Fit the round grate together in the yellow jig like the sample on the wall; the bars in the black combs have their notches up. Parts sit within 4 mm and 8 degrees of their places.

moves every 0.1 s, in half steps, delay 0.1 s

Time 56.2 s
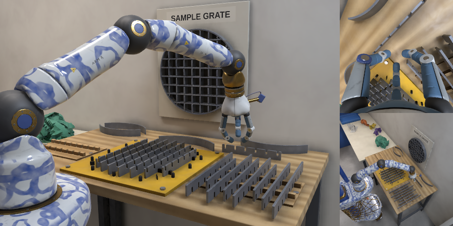C510 R556569517513596524471527408030t500477647i520511647m480511647e476489464

R550528530512536502500
R528532520509518500500
R510520510
hold
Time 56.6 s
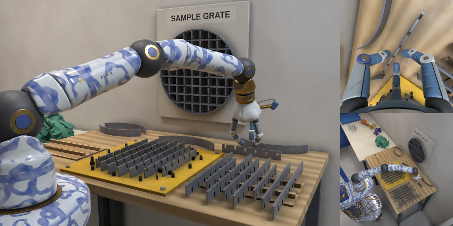C510 R565575523516595528451532419030t500477647i520511647m480511647e484504466

hold
R500500500
R502504501t500503500i497498500m502499500
R502516501t500505500i495497500m504498500
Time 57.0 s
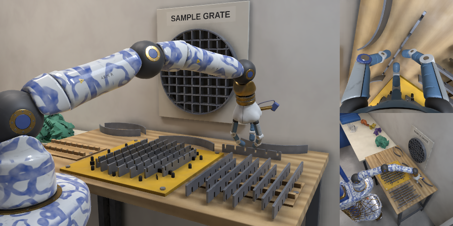C510 R565575523516594529451533419030t500477647i520511647m480511647e484504466

R502530501t500505500
R502538501t500505500i495497500m504498500
R502536501t500505500i495497500m504497500
R500522500t500505500i495497500m504497500
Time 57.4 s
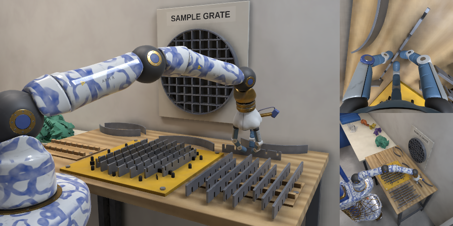C510 R565582524516594529451533419018t500483647i515508647m484509647e485507466

Rt500505500i495497500m504497500
Rt500505500i495497500m505498500
Rt500500499i494496499m505498500
Ri494496499m505497500
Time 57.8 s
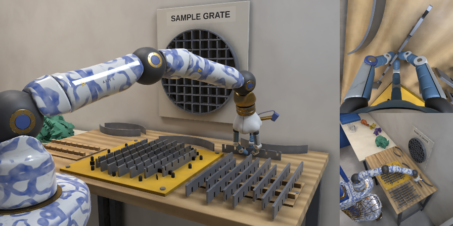C510 R565583523516594529451533419010t500488647i510507648m489507647e485508466

Rt500499499i494495498m505496499
Rm505496500
Rt500504498i495496496m505497497
Rt500512495i486491491m513492491
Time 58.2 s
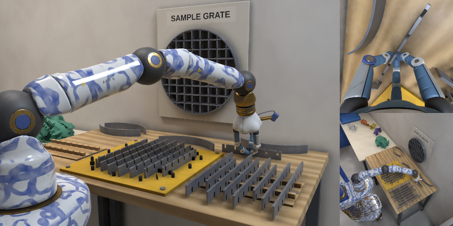C510 R565583524516594529451533419005t500485647i506504648m492504648e485508466

Rt500518491i479487484m520488484
Rt500518490i477487482m522488483
Rt500518490i478487482m522488483
hold
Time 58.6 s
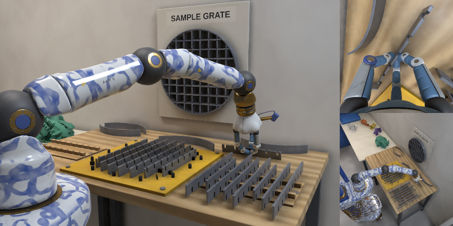C510 R565584524516594529451533419001t500488646i505503646m494504646e485509466

R500496500
R500478500
R498456499
R496430498
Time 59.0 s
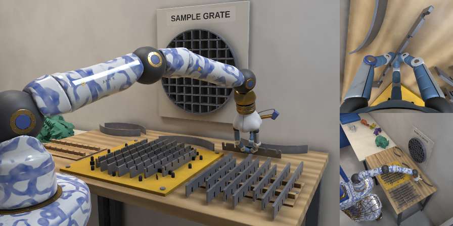C510 R565581524516594529451533419000t500488646i505504646m494504646e485508466

R487418500498496499500
R457432499495484497500
R424458502490470497500
R396480502487460495500
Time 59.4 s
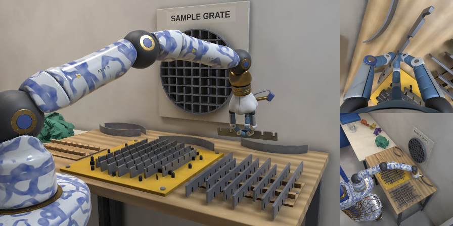C510 R559567523516595528458532415000t500488646i505504646m494504646e481498466

R380494503482454495500
R371500502482450495500
R370500504484450496500
R373500503483450498500
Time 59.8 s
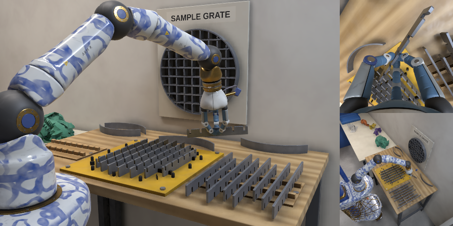C510 R534566524512597522491523403000t500488646i505504646m494504646e465480467

R371498502485448499500
R373500503485448499500
R373500503484450500500
R372500505486448501500
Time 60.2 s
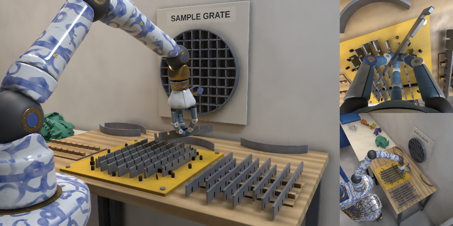C510 R507566525508599515528513405000t500488646i505504646m494504646e451469465

R373500503487448502500
R373500503487448502500
R372500505489448503500
R372500505489448503500
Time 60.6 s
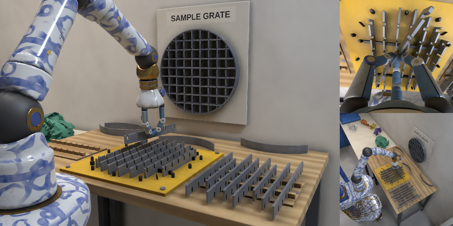C510 R480566525503600508561505421000t500488646i505504646m494504646e440463462

R377502503490452506500
R400512504493460505500
R428526502494470503500
R461536501496484503500
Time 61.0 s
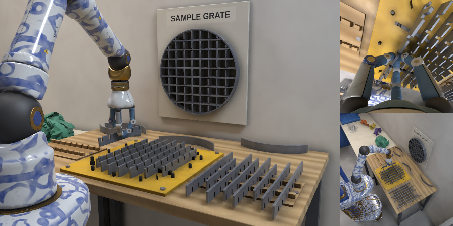C510 R456568526499600502583502445000t500488646i505504646m494504646e432460460

R484540500
R498524499
hold
R500498500
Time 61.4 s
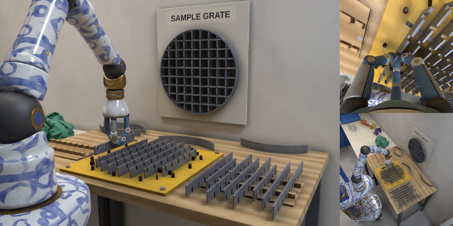C510 R453575526498600501586502448000t500488646i505504646m494504646e432463464

hold
hold
hold
R501510498502498501500
R501522498503496504500
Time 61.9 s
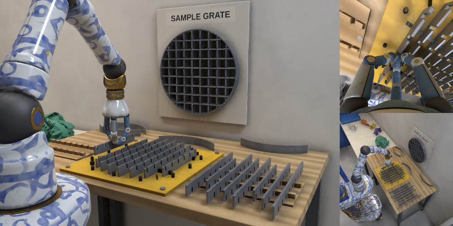C510 R453575526498600501586503448000t500488646i505504646m494504646e432463464

R501528498
R501524498
R501514498502500501500
R500504500
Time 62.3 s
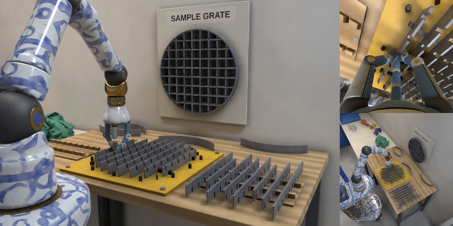C510 R453580526496600502586505450000t500488646i505504646m494504646e433464466

hold
hold
hold
Rt500513493i483489488m517490488
R500494500t500504498i494496497m506497497
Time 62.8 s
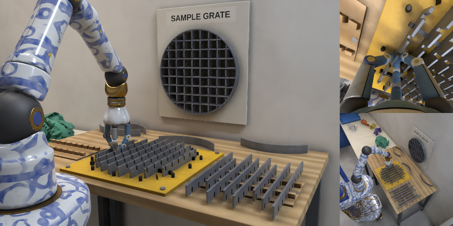C510 R453581526496600503586505450000t500488646i505504646m494504646e434465466

R500476500t500499500i501500500m499500500
R505456496t500499500i501501500m499501500
R529444480499500497500t500499499i501501499m499501499
R558444461t500499499i501501499m499501499
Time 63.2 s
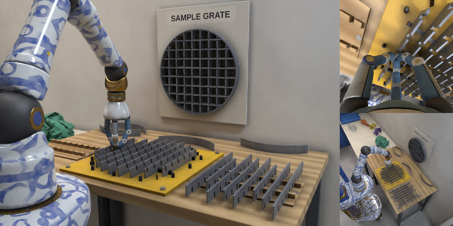C510 R454574525496600503586505450005t500486646i507505647m492505647e433463464

R584464443t500493500i509505500m492504500
R601486432i510505500m492505500
R608498427498502499500t500496501
R607498429496502498500m496502500
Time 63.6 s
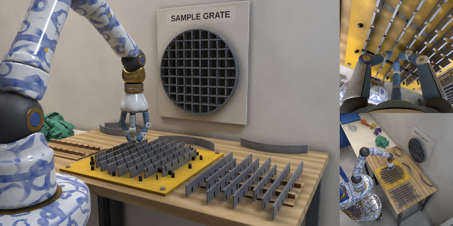C510 R472568513497600503586504450019t500480646i514509646m486508646e438458455

R608498427496500498500
R608500427
R607500429499500497500
R607498429
